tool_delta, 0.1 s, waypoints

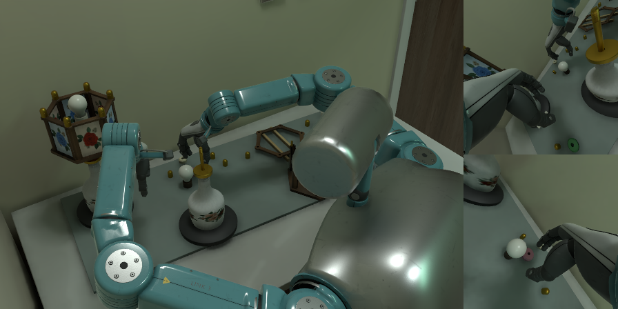R -137 846 1110, 0 100 0, -75 0 66, 54, tips 15 12 124, 24 81 125, 7 81 125. L -241 753 903, 0 100 0, 16 0 -99, 54, tips 15 -13 124, 23 -81 126, 6 -82 125. Base. Camera 927, -3 60 80, 100 5 0

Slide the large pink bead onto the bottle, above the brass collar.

R501514501500500485499t500500500 L500500501501500499499t500500500i501499500m500500500 B500500500
